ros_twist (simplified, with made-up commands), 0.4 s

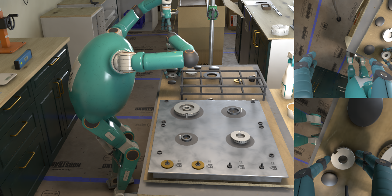R 390 -47 33, 0 1 -100, 98 18 0, 62, tips 0 -40 146, 12 39 147, -12 39 147. L 446 242 231, 0 1 -100, 0 -100 -1, 126, tips 0 75 145, 12 -74 147, -12 -74 147. Base. Camera -194 -1904 868, 19 87 -45, 97 -24 -5

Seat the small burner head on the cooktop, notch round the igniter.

right_twist: {linear: {x: 0.000, y: 0.000, z: 0.000}, angular: {x: 0.00, y: 0.00, z: 0.00}}
right_gripper: {position: 0.037}
right_thumb: {thumb_x: 0.000, thumb_y: 0.005, thumb_z: -0.001}
right_index: {index_x: 0.000, index_y: -0.012, index_z: 0.000}
right_middle: {middle_x: 0.000, middle_y: -0.006, middle_z: 0.000}
left_twist: {linear: {x: 0.000, y: 0.000, z: 0.000}, angular: {x: 0.00, y: 0.00, z: 0.00}}
left_gripper: {position: 0.126}
left_thumb: {thumb_x: 0.000, thumb_y: 0.000, thumb_z: 0.000}
left_index: {index_x: 0.000, index_y: 0.000, index_z: 0.000}
left_middle: {middle_x: 0.000, middle_y: 0.000, middle_z: 0.000}
cmd_vel: {linear: {x: 0.000, y: 0.000}, angular: {z: 0.000}}
